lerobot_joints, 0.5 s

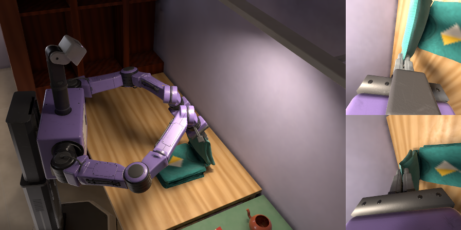R joints 99 29 98 81 -76 -90 -28, 661 -86 1037, 52 17 -84, -79 -26 -55, 7. L joints 95 17 104 83 -76 -125 32, 615 55 1039, 52 17 -84, -79 -27 -55, 7. Torso joints 672. Base. Camera 245 -1172 2119, 18 75 -64, 98 -17 8
{"right_j1.pos": 98.7, "right_j2.pos": 29.4, "right_j3.pos": 98.2, "right_j4.pos": 81.2, "right_j5.pos": -76.4, "right_j6.pos": -90.3, "right_j7.pos": -28.2, "right_grip.pos": 8, "left_j1.pos": 95.4, "left_j2.pos": 16.9, "left_j3.pos": 103.7, "left_j4.pos": 82.8, "left_j5.pos": -76.2, "left_j6.pos": -125.4, "left_j7.pos": 31.6, "left_grip.pos": 7, "t1.pos": 671.9, "forward.pos": 0.0, "left.pos": 0.0, "turn_left.pos": 0.0}

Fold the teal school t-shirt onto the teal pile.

{"right_j1.pos": 96.6, "right_j2.pos": 35.7, "right_j3.pos": 98.5, "right_j4.pos": 92.0, "right_j5.pos": -79.2, "right_j6.pos": -89.5, "right_j7.pos": -24.1, "right_grip.pos": 6, "left_j1.pos": 95.7, "left_j2.pos": 18.8, "left_j3.pos": 100.6, "left_j4.pos": 90.9, "left_j5.pos": -74.8, "left_j6.pos": -126.1, "left_j7.pos": 38.8, "left_grip.pos": 6, "t1.pos": 671.6, "forward.pos": 0.0, "left.pos": 0.0, "turn_left.pos": 0.0}
